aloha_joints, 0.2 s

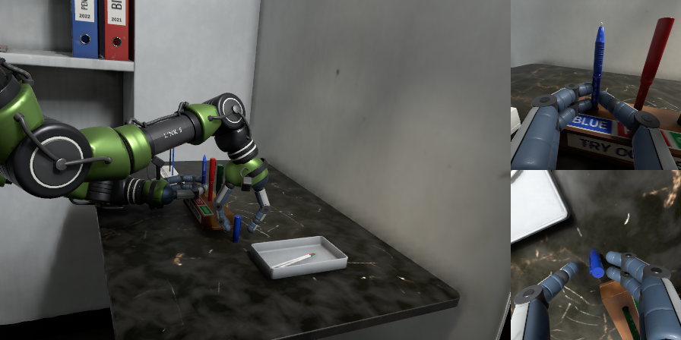R joints -32 27 74 -24 -76 -136, 595 55 798, -9 1 -100, -97 20 9, 36, tips 0 -32 147, 12 22 147, -12 21 147. L joints 9 -17 91 112 -37 -28, 556 251 814, 96 27 1, 27 -96 -1, 3, tips 0 9 145, 12 -11 146, -12 -11 146. Torso joints 570. Base. Camera 347 -709 1161, 33 90 -29, 94 -31 9
[0.158, -0.299, 1.595, 1.956, -0.640, -0.484, 0.03, 0.000, 0.009, 0.145, 0.012, -0.011, 0.146, -0.012, -0.011, 0.146, -0.555, 0.473, 1.299, -0.426, -1.332, -2.375, 0.29, 0.000, -0.032, 0.147, 0.012, 0.022, 0.147, -0.012, 0.021, 0.147, 0.570, 0.000, 0.000, 0.000]

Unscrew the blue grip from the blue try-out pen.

[0.159, -0.296, 1.575, 1.981, -0.650, -0.502, 0.00, 0.000, -0.013, 0.133, 0.012, 0.008, 0.136, -0.012, 0.010, 0.135, -0.574, 0.496, 1.439, -0.457, -1.475, -2.425, 0.16, 0.000, -0.018, 0.146, 0.012, 0.016, 0.147, -0.012, 0.016, 0.147, 0.570, 0.000, 0.000, 0.000]
